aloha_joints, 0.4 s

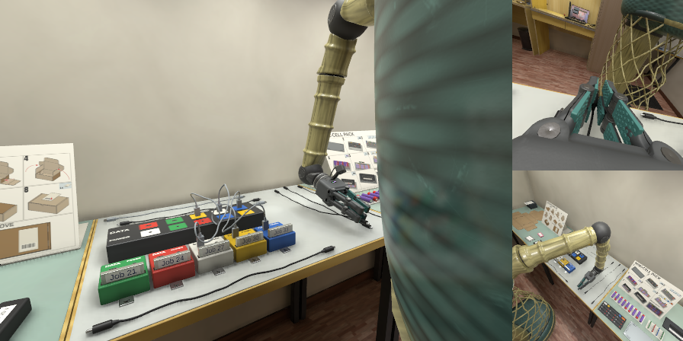R joints 108 42 -4 97 -20 -81 6, 359 -496 845, -87 38 -31, 40 92 0, 11. Torso joints 752. Base. Camera 153 178 1096, 65 -74 -20, -75 -66 -2
[1.887, 0.730, -0.072, 1.690, -0.344, -1.416, 0.098, 0.09, 0.752, 0.000, 0.000, 0.000]

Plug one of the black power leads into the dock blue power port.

[1.986, 0.689, -0.097, 1.761, -0.386, -1.441, 0.114, 0.00, 0.752, 0.000, 0.000, 0.000]
